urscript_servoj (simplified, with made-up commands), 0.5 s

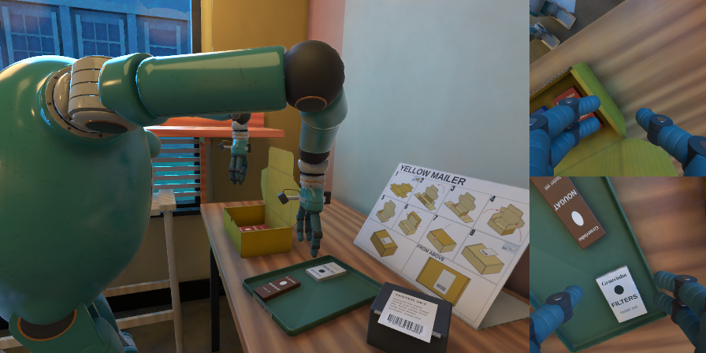R joints 91 71 -97 103 92 -64 -12, 458 -285 93, 1 0 -100, 46 89 0, 68, tips 0 -43 146, 12 43 146, -12 42 147. L joints 93 51 -78 91 92 -84 -81, 503 141 171, 0 1 -100, 78 63 1, 34, tips 0 26 145, 12 -25 146, -12 -25 146. Torso joints 474. Base. Camera -39 -792 401, 56 80 -20, 82 -57 3
right: servoj([1.5824, 1.2404, -1.6876, 1.7959, 1.6042, -1.1178, -0.2180])
right: rq_move(117)
right: set_thumb([0.000, -0.043, 0.146])
right: set_index([0.012, 0.043, 0.146])
right: set_middle([-0.012, 0.042, 0.147])
left: servoj([1.6200, 0.8916, -1.3630, 1.5955, 1.6112, -1.4588, -1.4200])
left: rq_move(186)
left: set_thumb([0.000, 0.026, 0.145])
left: set_index([0.012, -0.025, 0.146])
left: set_middle([-0.012, -0.025, 0.146])
set_torso([0.474])
set_base([0.000, 0.000, 0.0000])

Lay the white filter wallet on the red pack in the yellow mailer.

right: servoj([1.5421, 1.1486, -1.6834, 1.5546, 1.6577, -1.0989, -0.7374])
right: set_index([0.012, 0.042, 0.146])
left: set_middle([-0.012, -0.026, 0.146])
set_base([0.000, 0.000, 0.0004])
